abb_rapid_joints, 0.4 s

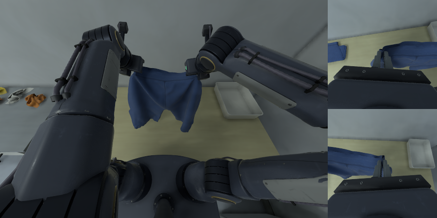R joints -75 -2 -35 102 -49 64 41, 442 -137 530, 67 -5 -74, 6 -99 13, 4. L joints -104 40 -110 100 29 52 -26, 464 124 530, 66 -6 -75, -20 -97 -11, 8. Torso joints 579. Base. Head 0 55. Camera 44 -1 822, 57 0 -82, 0 -100 0
T_ROB_R: MoveAbsJ [-74.6,-2.3,-35.0,102.5,-48.7,64.1,41.4], vmax, fine, tool0;
T_ROB_R: g_MoveTo 4.4;
T_ROB_L: MoveAbsJ [-104.3,40.1,-109.9,99.8,29.0,51.8,-26.4], vmax, fine, tool0;
T_ROB_L: g_MoveTo 8.4;
Set_torso [578.9];
Set_base [0.0,0.0,0.0];
Set_head [-0.1,55.0];

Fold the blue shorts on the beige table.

T_ROB_R: MoveAbsJ [-74.7,-2.3,-34.9,102.4,-48.8,64.2,41.4], vmax, fine, tool0;
T_ROB_R: g_MoveTo 3.2;
T_ROB_L: g_MoveTo 8.3;
Set_base [-0.1,0.0,0.0];
